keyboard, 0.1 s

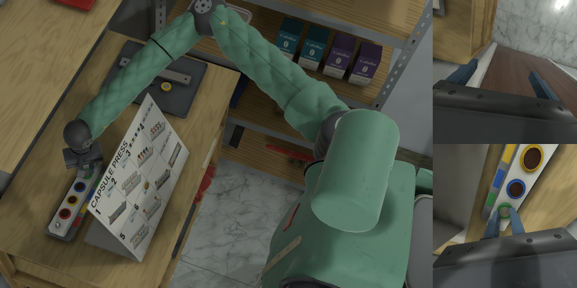R -262 1565 882, 0 100 0, -95 0 -33, 22. L -487 1426 485, 0 100 0, -27 0 -96, 110. Base. Camera 1635, 8 84 54, 100 -10 0

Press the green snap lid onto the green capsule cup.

-
